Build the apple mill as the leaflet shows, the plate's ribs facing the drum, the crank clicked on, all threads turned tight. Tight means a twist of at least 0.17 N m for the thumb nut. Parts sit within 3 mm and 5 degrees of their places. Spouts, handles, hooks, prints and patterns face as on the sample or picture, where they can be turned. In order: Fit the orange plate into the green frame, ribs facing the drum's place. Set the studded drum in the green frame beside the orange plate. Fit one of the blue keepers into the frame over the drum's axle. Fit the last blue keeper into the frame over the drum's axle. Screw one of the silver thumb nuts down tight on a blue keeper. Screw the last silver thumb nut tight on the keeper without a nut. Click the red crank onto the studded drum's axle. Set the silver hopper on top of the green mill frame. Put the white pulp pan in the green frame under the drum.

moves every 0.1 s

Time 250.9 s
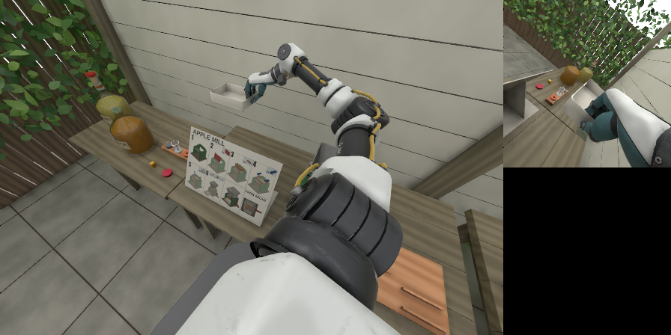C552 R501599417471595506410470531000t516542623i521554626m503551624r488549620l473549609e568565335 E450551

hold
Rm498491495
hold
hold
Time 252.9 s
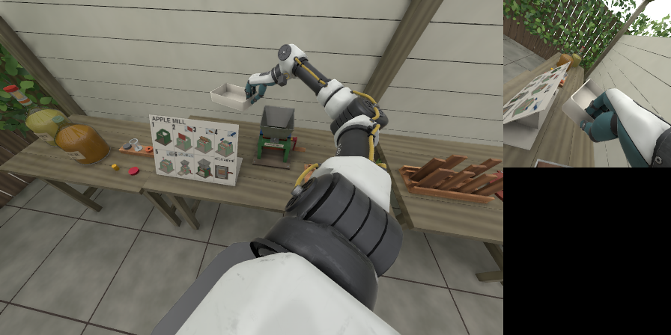C552 R502599418470595506410470531000t516542623i521554626m503551624r488550620l473550609e568566337 E450551

hold
Rt500533482i498470483m503489494
hold
hold
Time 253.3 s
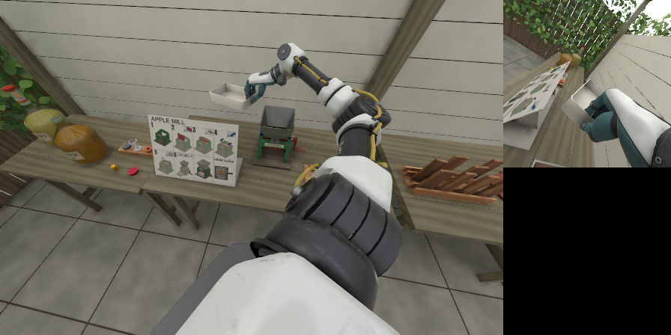C552 R501599416471595506410470531000t515542623i521554626m502551624r488550620l473549609e568565334 E450551

hold
hold
Rl500499500
hold
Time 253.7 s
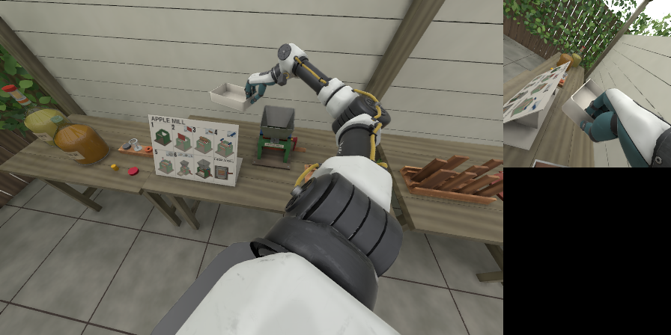C552 R501599417471595506410470531000t515542623i521554626m502551624r488550620l473549609e568565334 E450551

R499496498500501500500
R498493499499503500500
R495489501498506500500
R492486502497509499500
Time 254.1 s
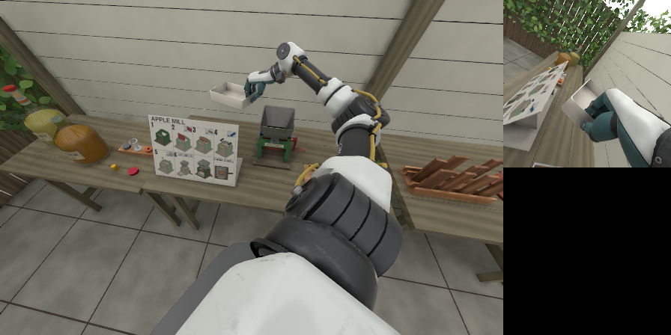C552 R500597417471596505411471535000t515542623i521554626m502551624r488550620l472549609e568565335 E450551

R489484504496513498500
R485485504496516496500
R482488502498517495500
R479492500501518495500
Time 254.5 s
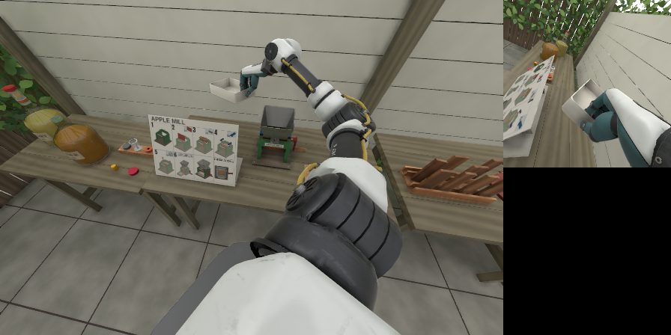C552 R495592419478597505419478555000t515542623i521554626m502551624r488550620l472549609e563571336 E450551

R477496497503518495500
R475500493506517494500
R474503488509516495500
R475505483511516496500
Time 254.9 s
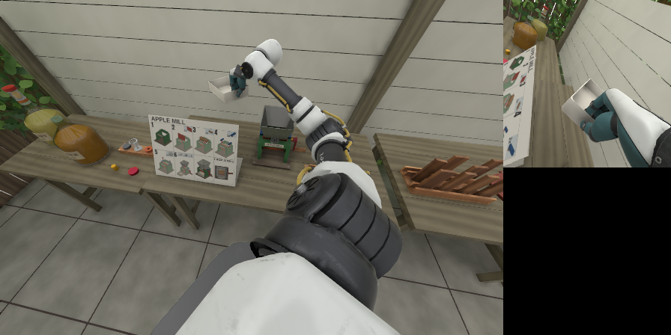C552 R487592418487598514432480570000t515541623i521554626m502551624r488550620l472549609e554583335 E450551

R478506476513515498500
R481507471514514499500t499533482i498470482m503488493r500498499
R486509464514513500500
R490509459514513502500
